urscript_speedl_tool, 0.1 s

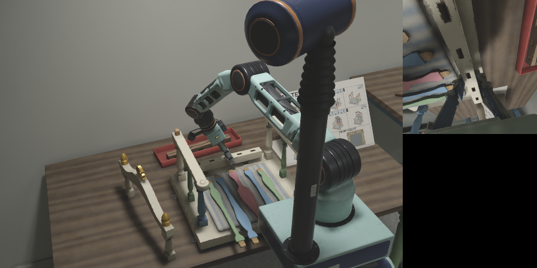R 54 1114 1484, 40 91 13, -32 1 95, 29. Base. Camera 1169, -3 56 83, 100 5 0

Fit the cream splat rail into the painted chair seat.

speedl(in_tool([0.010, -0.001, 0.023, 0.00, 0.00, 0.00]), a=5)
rq_move(255)
set_base([0.000, 0.000, 0.00])
